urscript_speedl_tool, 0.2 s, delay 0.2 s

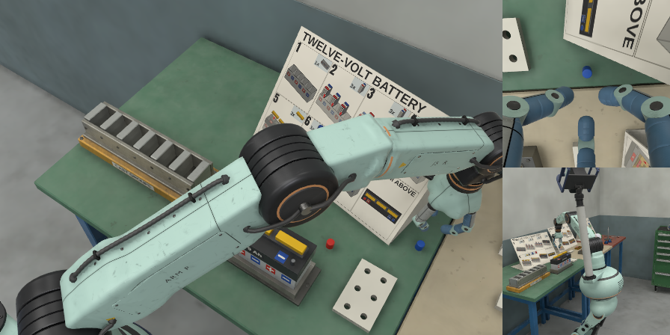R 365 820 475, -1 100 3, 92 -1 39, 29, tips 0 -23 147, 20 11 146, -19 11 146. Base. Camera 938, 0 80 59, 100 -1 0

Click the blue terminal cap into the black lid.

speedl(in_tool([-0.002, -0.003, 0.081, 0.00, 0.00, 0.00]), a=5)
rq_move(202)
set_thumb([0.000, 0.000, 0.000])
set_index([0.000, 0.000, 0.000])
set_middle([0.000, 0.000, 0.000])
set_base([0.000, 0.000, 0.00])
